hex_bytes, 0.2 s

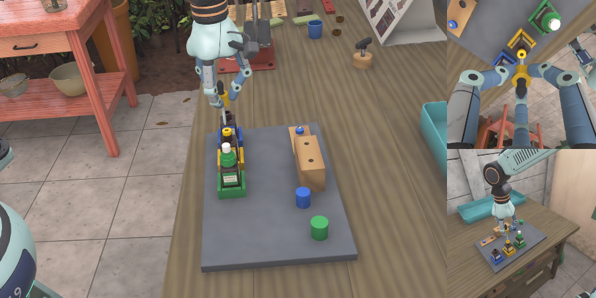R -55 422 716, 0 100 1, -98 0 -21, 20, tips 0 -18 147, 15 9 147, -17 9 147. Camera 1423, -7 60 79, 99 12 0

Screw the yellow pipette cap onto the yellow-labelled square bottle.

8067F88B5800800800F70800800800803817807800800800
